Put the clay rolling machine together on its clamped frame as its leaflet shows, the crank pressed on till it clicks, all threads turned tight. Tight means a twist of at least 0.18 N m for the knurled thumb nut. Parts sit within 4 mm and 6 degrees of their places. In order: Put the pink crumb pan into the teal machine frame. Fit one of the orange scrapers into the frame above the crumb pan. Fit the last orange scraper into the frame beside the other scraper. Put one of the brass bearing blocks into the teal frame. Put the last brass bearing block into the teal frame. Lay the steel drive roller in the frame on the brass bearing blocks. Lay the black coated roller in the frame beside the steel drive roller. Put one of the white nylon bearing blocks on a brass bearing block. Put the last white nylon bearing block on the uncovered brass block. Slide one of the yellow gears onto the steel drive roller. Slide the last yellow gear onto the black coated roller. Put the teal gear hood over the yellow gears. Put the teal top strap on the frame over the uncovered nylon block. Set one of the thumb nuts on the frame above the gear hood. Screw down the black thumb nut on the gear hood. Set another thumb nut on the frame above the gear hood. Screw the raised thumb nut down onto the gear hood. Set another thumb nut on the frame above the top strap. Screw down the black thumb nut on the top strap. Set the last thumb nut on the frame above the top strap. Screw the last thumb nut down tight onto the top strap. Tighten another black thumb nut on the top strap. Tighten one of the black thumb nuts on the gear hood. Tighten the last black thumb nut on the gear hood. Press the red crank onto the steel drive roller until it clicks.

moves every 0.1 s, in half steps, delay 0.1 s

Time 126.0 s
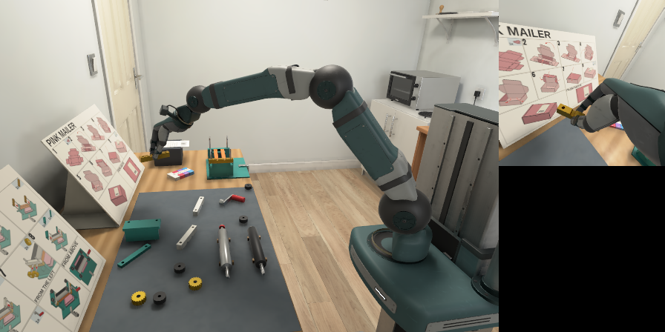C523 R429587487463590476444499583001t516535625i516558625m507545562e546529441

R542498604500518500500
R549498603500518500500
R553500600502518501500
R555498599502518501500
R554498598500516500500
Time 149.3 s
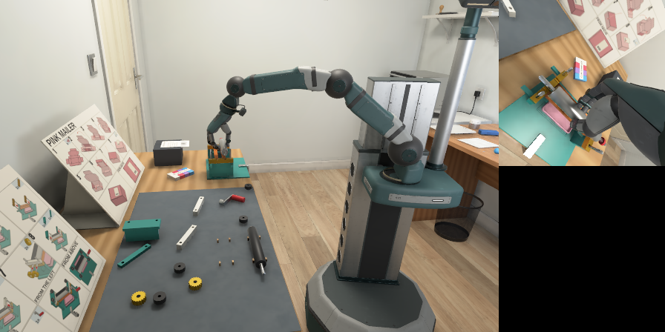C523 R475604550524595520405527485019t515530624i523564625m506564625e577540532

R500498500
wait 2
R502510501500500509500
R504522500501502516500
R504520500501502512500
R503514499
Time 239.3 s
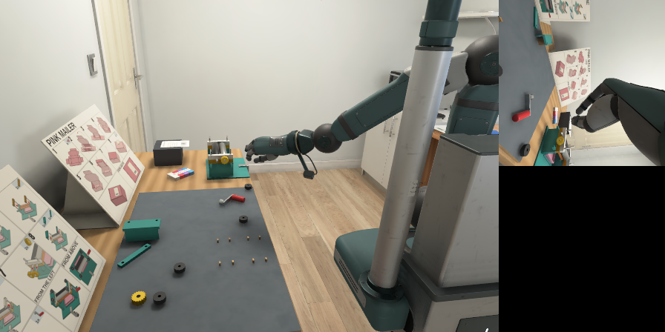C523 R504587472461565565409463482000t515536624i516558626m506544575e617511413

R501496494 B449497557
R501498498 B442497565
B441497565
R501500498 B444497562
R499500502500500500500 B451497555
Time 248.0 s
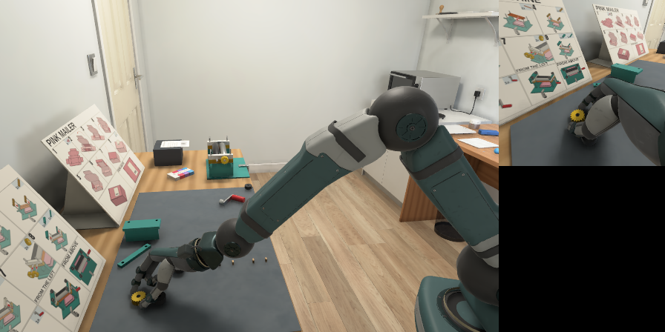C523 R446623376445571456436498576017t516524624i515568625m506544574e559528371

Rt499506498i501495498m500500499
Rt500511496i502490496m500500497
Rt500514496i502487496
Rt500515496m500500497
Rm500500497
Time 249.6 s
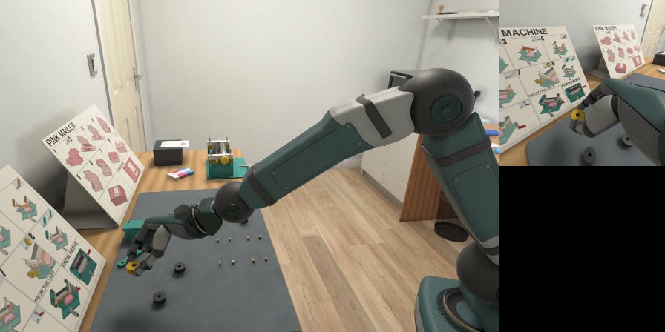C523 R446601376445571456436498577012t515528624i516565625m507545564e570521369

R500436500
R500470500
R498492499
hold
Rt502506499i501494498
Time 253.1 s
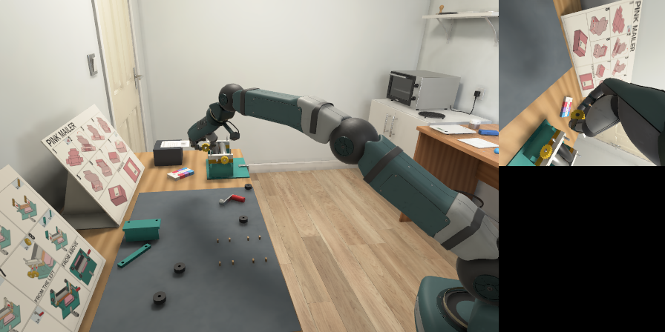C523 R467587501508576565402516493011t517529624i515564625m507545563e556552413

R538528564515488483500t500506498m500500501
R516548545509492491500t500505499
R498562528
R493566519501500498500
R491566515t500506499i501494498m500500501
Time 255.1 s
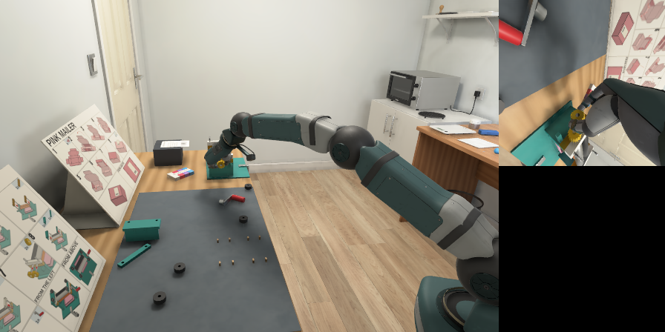C523 R478609515511566574406531486012t516528624i515565625m507545564e559555418

R522500501
hold
hold
hold
B504500500
B514500500
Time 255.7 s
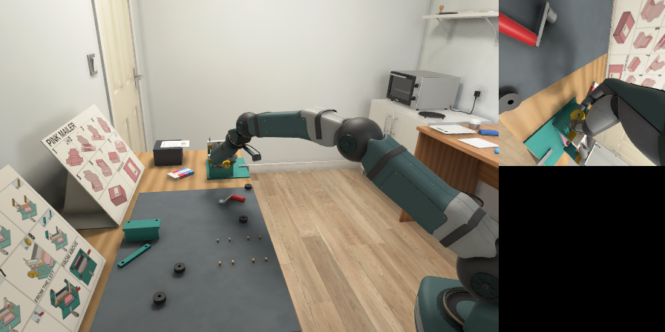C523 R481609515512566574406531487012t516528624i515565625m507545564e561552418

B524500500
B525500500
B514500500
hold
R505496498
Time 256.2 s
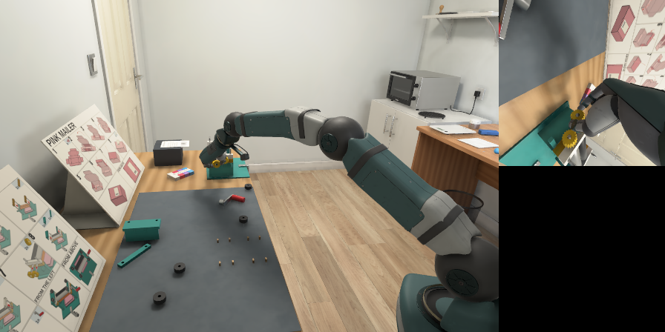C523 R472609517512566574406531487012t516528624i515565625m507545564e552553420

hold
hold
hold
R500500504501498498500
R498502510
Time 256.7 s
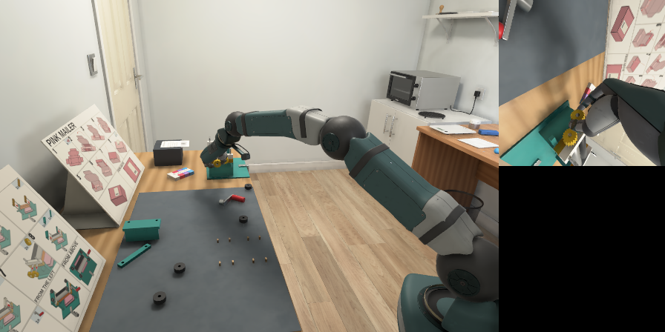C523 R473609517512566574406531487012t516528624i515565625m507545564e552552420

R498502510501498498500
R499500506
hold
hold
hold
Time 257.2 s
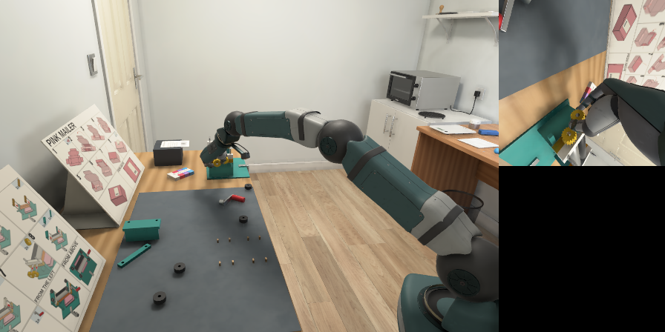C523 R472609519512566574406532486012t516528624i515565625m507545564e552555421

R501500507
R501500512502500501500
R500500513
R499498511
R499500511500500500500
R500502509
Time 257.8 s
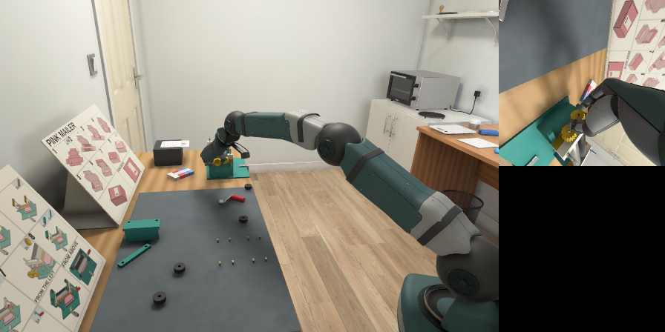C523 R472609521512565575406532487012t516528624i515565625m507545564e551557422

R500500509500500500500
R499498511
Ri501493498
R499502506500500500500t498507498i501491497m500500499
Rt496508498i501490497
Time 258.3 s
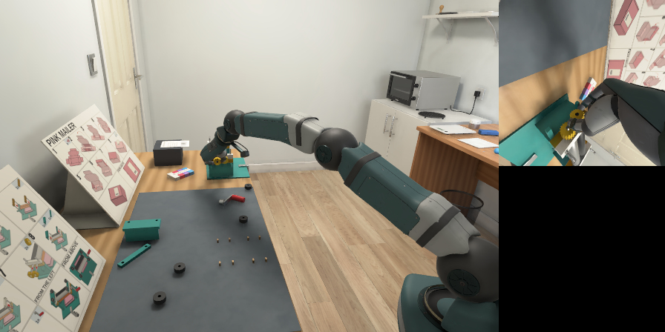C523 R472609523512565575406533487011t519529624i515565626m507545564e550560424

Rt496510498i502488497
Rt496511497i502487496
Rt496512497i503485496
Rt497509497i502489497
Rt499503499i501496499
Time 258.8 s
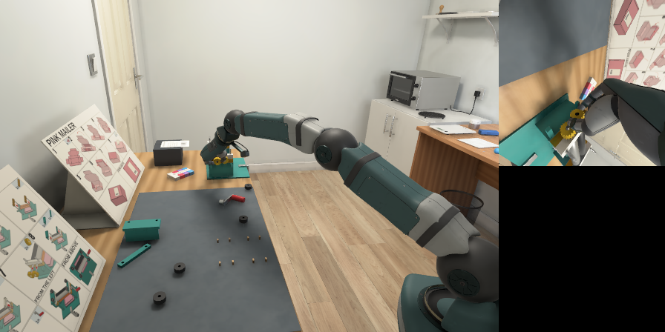C523 R472609523512565575406533487010t520529624i515565625m507545563e550561424

Rt500499500i499501500
R498504504t500496501i500503500
Rt499495501i499504500
Ri500502500
Rt499494501
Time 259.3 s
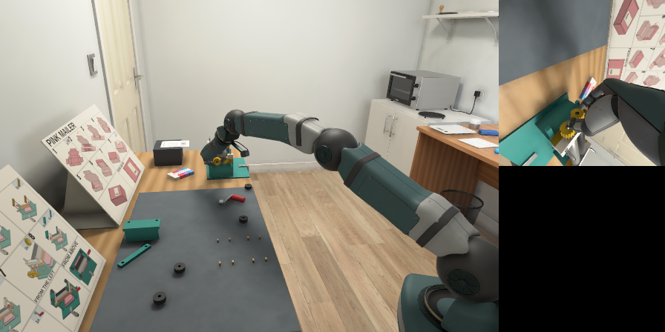C523 R472609523512565575406533487013t521529624i515569625m507545563e550561424

Rt498493501
hold
Rt497493501
Rt497493501
R500502496t496492501
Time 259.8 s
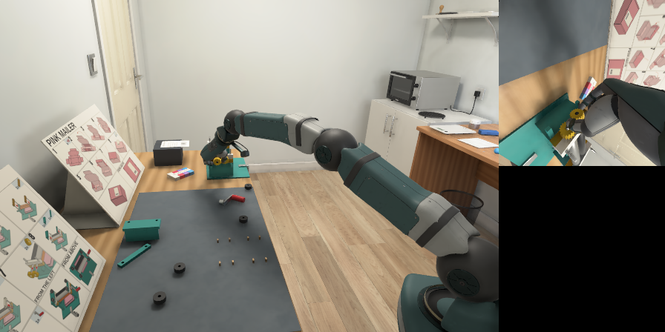C523 R472609523512565575406533487015t522527624i515570626m507545563e550561424

R502502490
R503500484t496493500
R504500482500498500500t498494500i500501500
R501500487t501501500i501501500
Rt501504500i500501500m500499503
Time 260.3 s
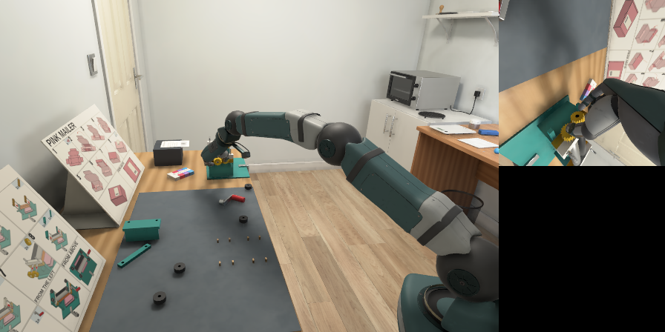C523 R473609520512565575406532487023t517519624i515570625m507545563e552555422

Rt500504500m500499505
Rt497506500i500494500m499499511
Rt497512500i501488500
Rt498512500
Rt499507500i500494500m500501502
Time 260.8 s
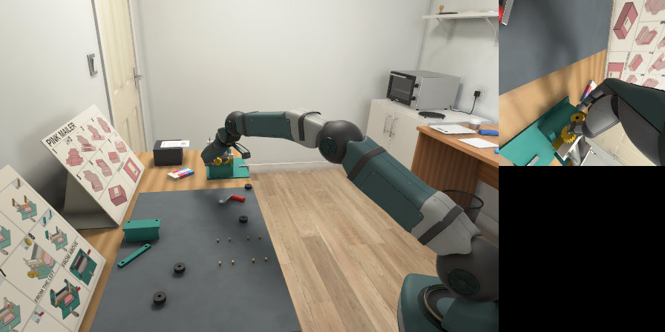C523 R473609520512565575406532486013t516526625i516566626m506543573e552555422

Rt500505500i500497500
Rt500502499i500496499m500500499
Rt500507497i501491497m500500498
R499498506t500501500i499500500m501500500
R499498513i500503501m500500501
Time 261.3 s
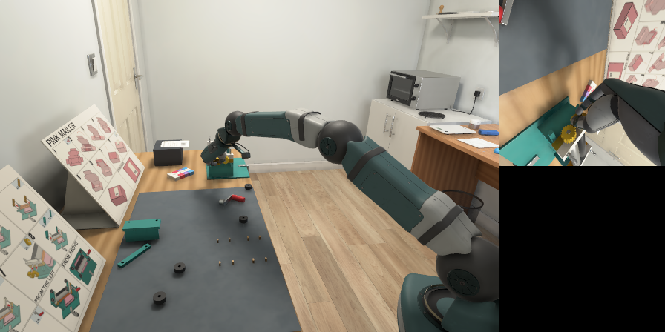C523 R473609520512565575406532486000t516537623i517553624m506544573e552556422

R497500516500502500500t499499501m500500501
R497502516
hold
Rt500501500i499501500
Ri499502501
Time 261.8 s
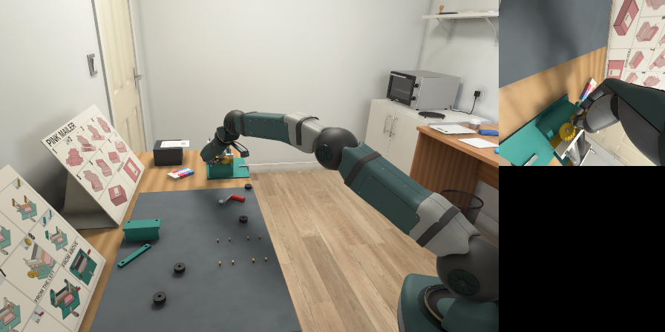C523 R472609522512565575406532487000t515535625i517556625m506544574e550560424

Ri498502501
Ri498503501
R501496503t500502499
R503486493500500500500
R506470483500498500500t500502499i498504500
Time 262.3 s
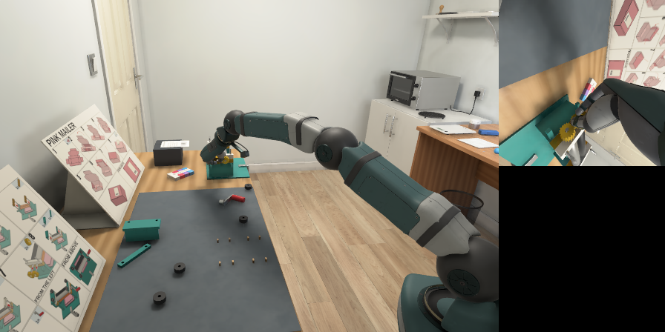C523 R472609522512565575406533487000t515535625i516556625m506544574e551560423

R504444482i499501500
R501424487t500499501i500499500
R501416489i500499500
R502424492
R501450494
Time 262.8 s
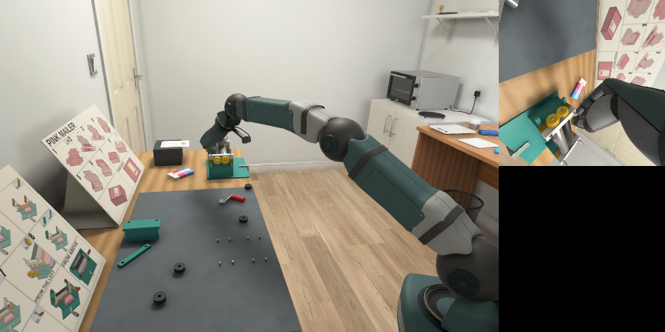C523 R473594519512565575406532486000t515536625i516558626m506544574e552553421

R501480498
hold
hold
R500498500
hold
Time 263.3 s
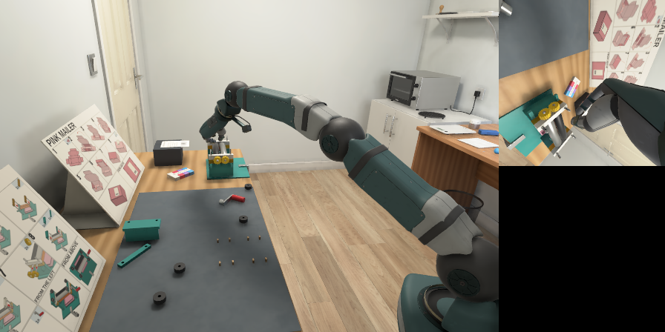C523 R473587518511565575406532486000t515535625i516558626m506544574e552553421

R500500500
hold
B500500498
B500500490
B500500477
R501500503 B500500461
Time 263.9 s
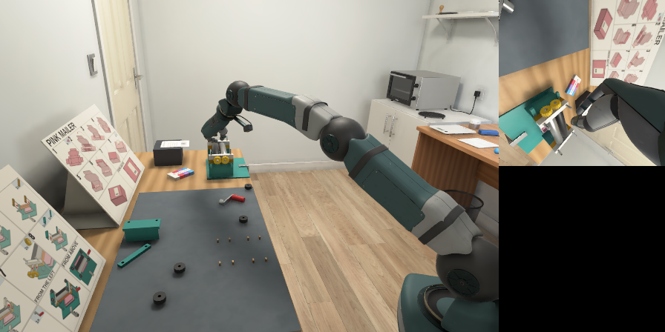C523 R476587520513565575406532488000t515535625i516558626m506544574e553553421

R503500504 B500500448
B500500438
B500500431
R500500500 B500500427
R502500501 B500500425
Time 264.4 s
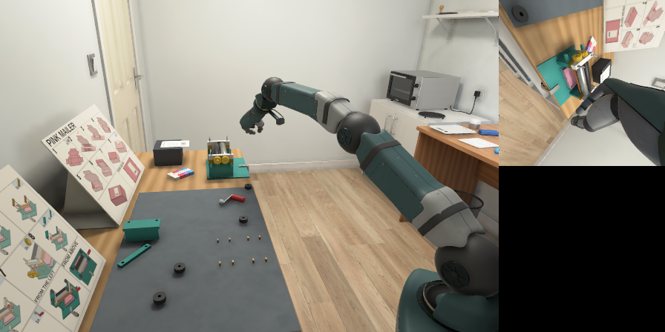C523 R518587550531565569406533511000t515535625i516558626m506544574e569554436

B500500428
B500500433
B500500442
R498498499 B500500453
B500500467
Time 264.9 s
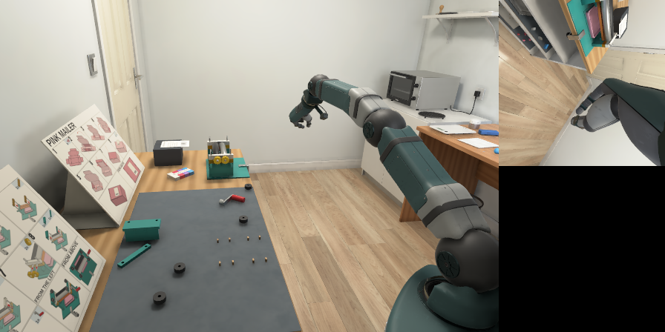C523 R561587567545565561411533531000t515535625i516558626m506544574e585554443

R498500499 B500500481
R498500499 B500500490
R496500498 B502500483
R500500500 B504500465
R504500502 B506500449
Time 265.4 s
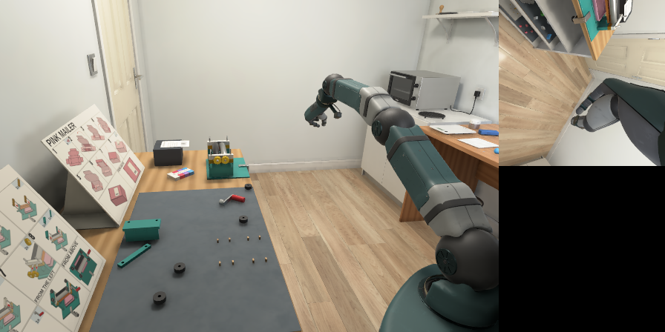C523 R580586572550565557414532539000t515535625i516558626m506544574e593554447

R504500502 B507500443
B507500447
B505500459
B502500478
R498500499
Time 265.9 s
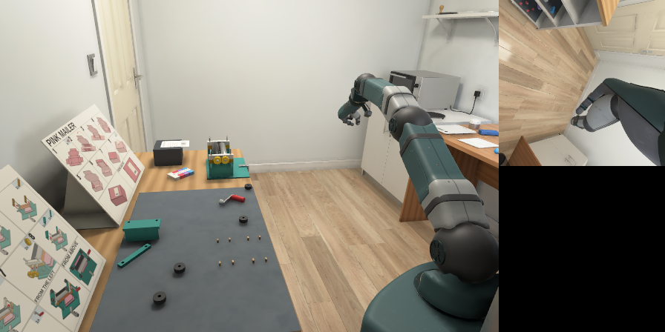C523 R614587577559565547422532553000t515535625i516558626m506544574e606554452

R496500498
hold
hold
hold
R456500490499496502500t500493500i499507500
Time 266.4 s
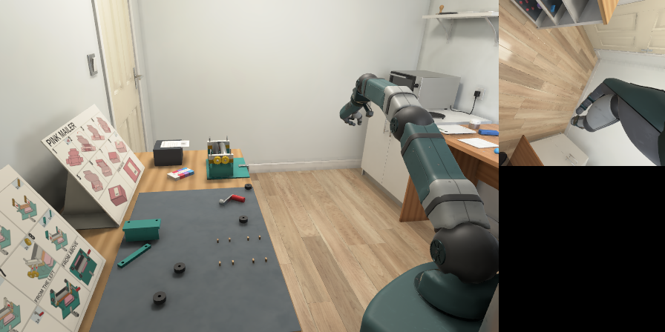C523 R613587577559565548421532553000t515535625i516558626m506544574e606554452

R413500483499494506500t500481500i499519500
R391498478499492506500t500470500i499530500
R393500479499492506500t500463499i499536499
R393500479498492508500t501470499i501528499
R391498478498492508500t500479497i501519497
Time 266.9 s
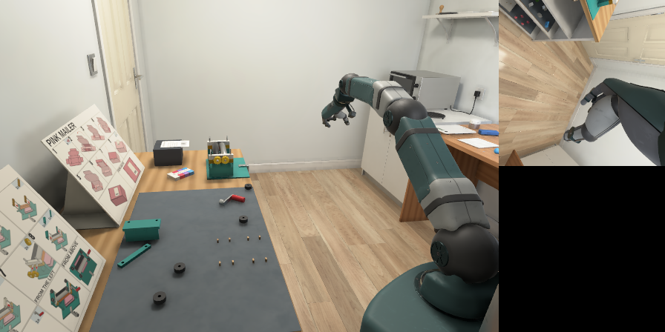C523 R587587572551569551416528547057t515498625i514597626m506544574e596547447

R391498478497492507500t500490498i501509498
R393500479497492507500
R393500479497492505500
R392500476499490506500
R395500471499492506500
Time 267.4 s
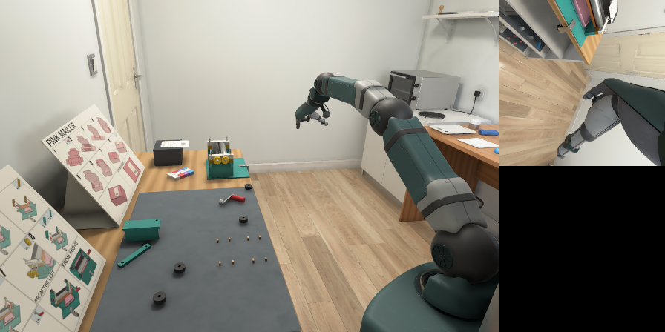C523 R561587567544573553412524540071t515488623i515604624m506544574e588547446

R395500464497492507500
R399498457497492507500
R402500450497492507500
R405498444497492507500
R403498443496490505500
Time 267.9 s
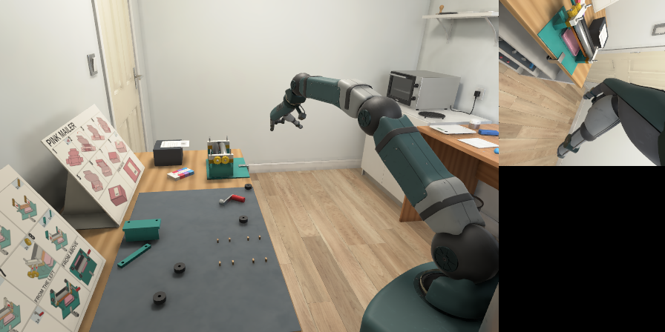C523 R535587556535576554408519533071t515488623i515604624m506544574e579545441

R403500443496490505500
R405500443497492507500
R405500443497492507500
R405498443495492506500
R408500442496492505500
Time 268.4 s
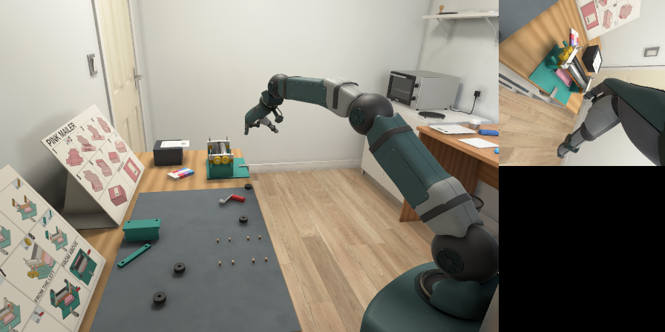C523 R509587542527580554404515525071t515488623i515604624m506544574e571543435

R410498438496492505500
R413498431496492505500
R418500426496492505500
R425500421495492506500
R428498418495492506500
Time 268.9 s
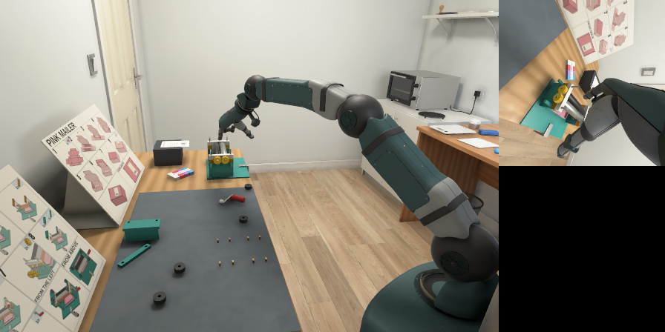C523 R487587524519583552402512516071t515488623i515604624m506544574e563542429

R430498414494492504500
R430500414494490504500
R430500414494492504500
R430500414494492504500
R430500414494492504500
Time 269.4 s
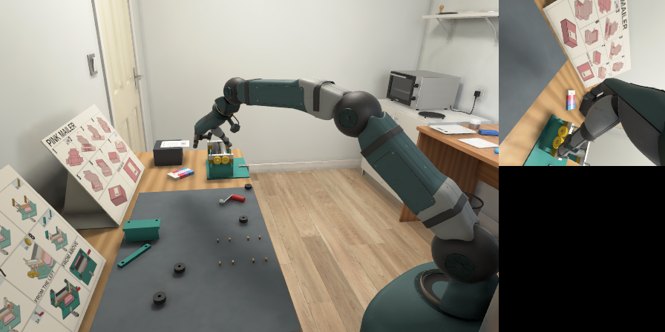C523 R468587502511586549401508508071t515488623i515604624m506544574e559539420

R432500413494492504500
R437506409494492504500
R443510405494490504500
R451516402494492504500
R456522400494492504500
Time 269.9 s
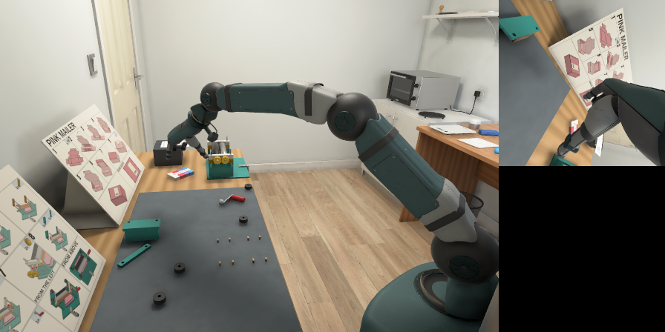C523 R452588478505589545400505500071t515488623i515604624m506544574e553538412

R461526400494492504500
R463528399494492504500
R465526400494492504500
R465528400493492501500
R463528399493492501500
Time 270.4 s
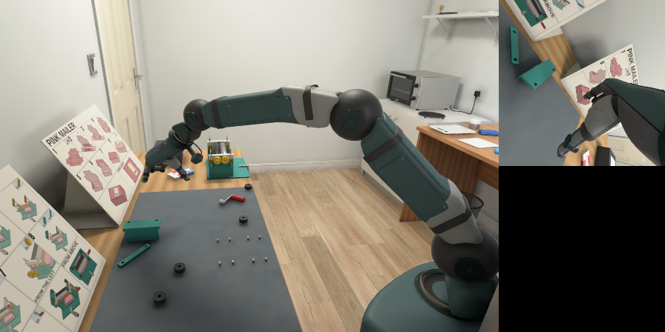C523 R441596450498592539400502491071t515488623i515604624m506544574e551535401

R463528399493492501500
R466528398493492501500
R467526405495492502500
R477518436496494503500
R490508469497498501500
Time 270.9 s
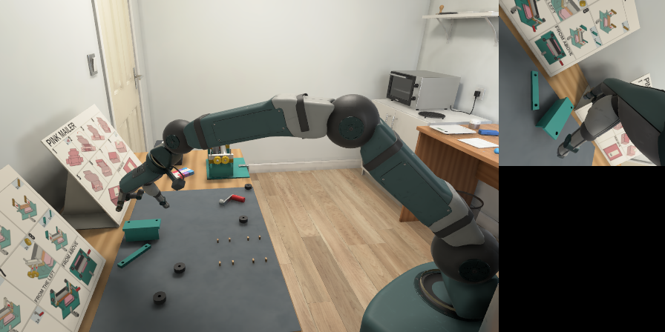C523 R432603426494594534401500484071t515488623i515604624m506544574e547536394

R497500488
hold
hold
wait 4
R501500503
hold
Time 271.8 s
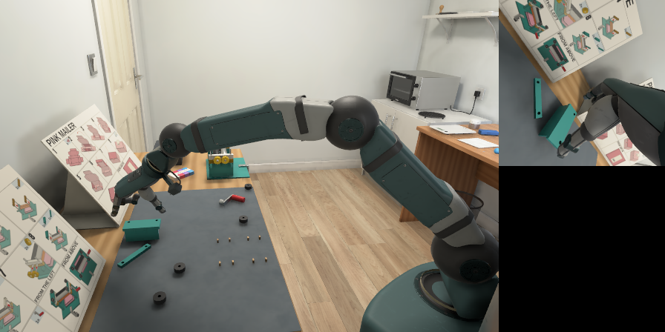C523 R432603425494594533401500484071t515488623i515604624m506544574e547536393

hold
hold
R500522513500502500500
R499542526
R498548523501502498500
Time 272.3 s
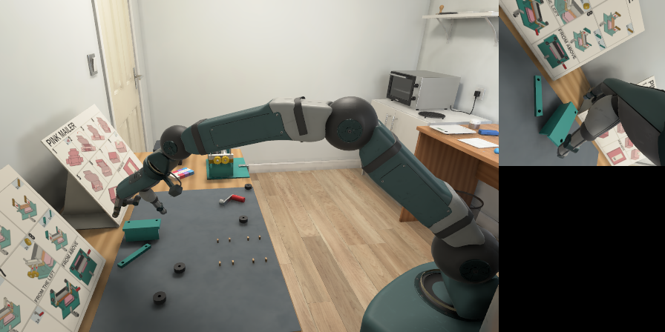C523 R432607428495594534401500485071t515488623i515604624m506544574e546538394

R499540513
R500532504500502500500
R501530503
R502518501
hold
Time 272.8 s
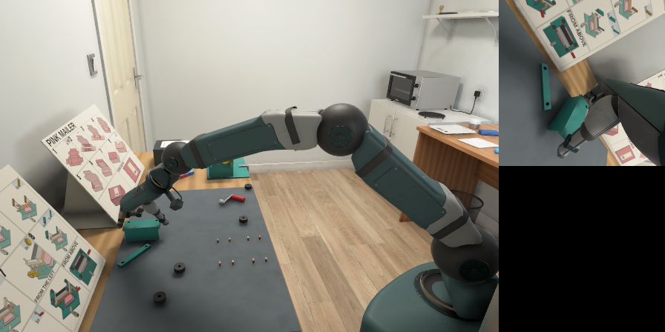C523 R432616429496594533401500486071t515488623i515604624m506544574e544540396

hold
Rt500505501i500494501
Rt500510501
Rt500508501i500494501
Rt500504501i500501500
Rt500507503i500498501m500500498
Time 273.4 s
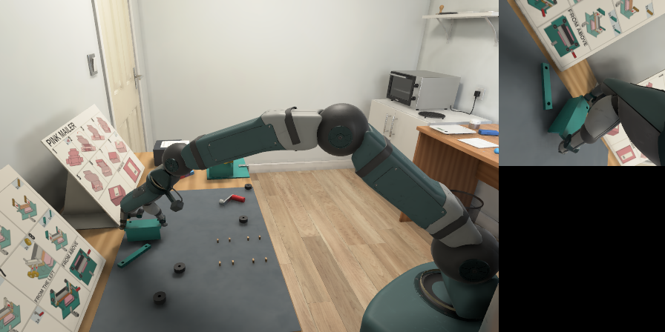C523 R432616429496594533401500486064t515492623i515598626m506544574e544540396

R500500500t500512503i500494501m500500497
Ri500492502m500500497
Rt500509502m500500497
Ri500491502m500500497
Rm500500497
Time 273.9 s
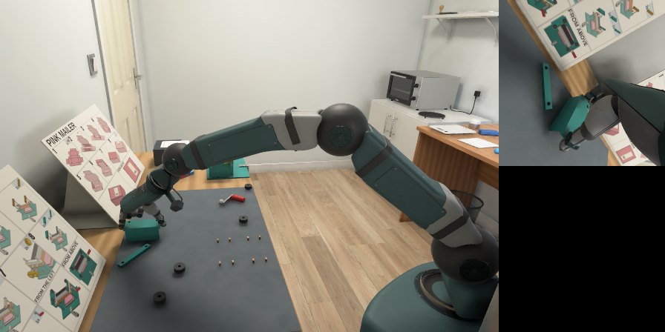C523 R432616429496594533401500486062t515495625i515600626m506544571e544540396

Rm500500497
R500496500
R500470500m500500497
R500440500
R500424500m500500497
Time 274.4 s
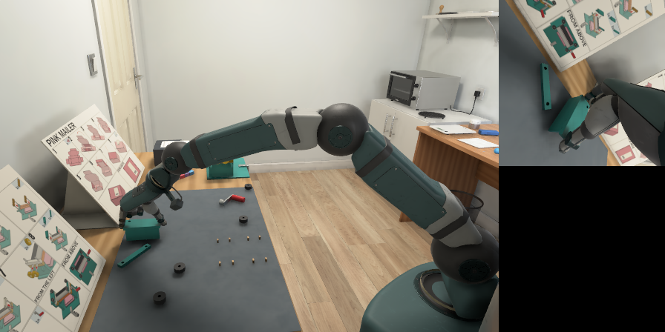C523 R432614429496594533401501486063t515493625i515599626m506544567e544540395

R500420500
R500408500
R502402501m500501498
R500432500
R499470502500500500500
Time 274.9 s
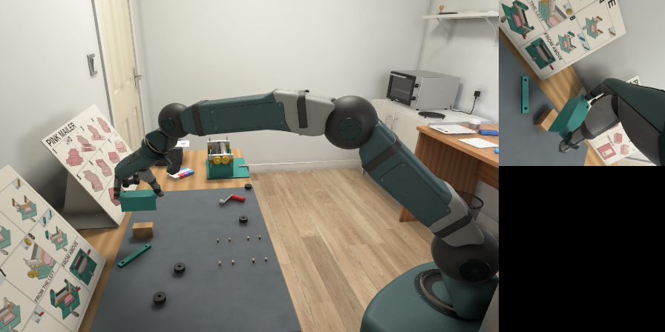C523 R432591429496594534401500486063t515493625i515598626m506544564e547536395

R499492502
hold
hold
R500500500
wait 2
B500500496
B500500486
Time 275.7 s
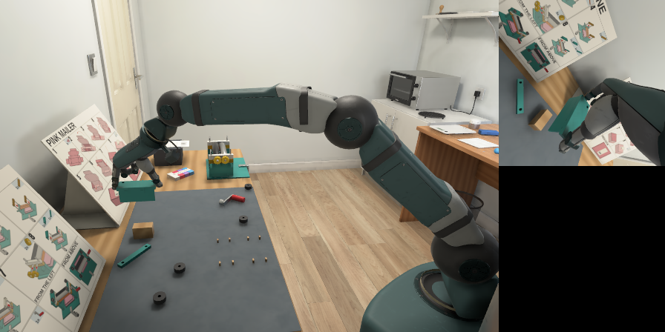C523 R431587429496594534401500486063t515493625i515598626m506545562e547536395

B500500471
R501500503 B500500457
R503500504 B500500445
B500500436
R502498501 B500500429
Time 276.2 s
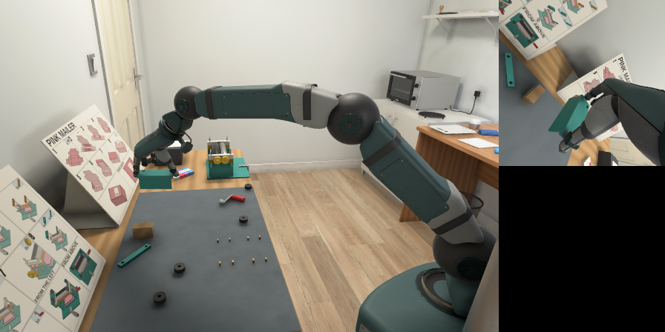C523 R440587451500594534400500498063t515493625i515598626m506545562e551536403

B500500426
B500500425
B500500429
B500500436
B500500446
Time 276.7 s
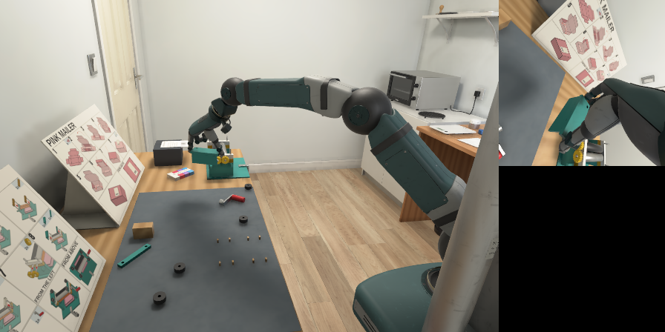C523 R470587494509594533403500525063t515493625i515598626m506545562e563536418

B500500458
R500500500 B500500472
R498500499 B500500487
R497498496 B504500497
R499498497 B511500501
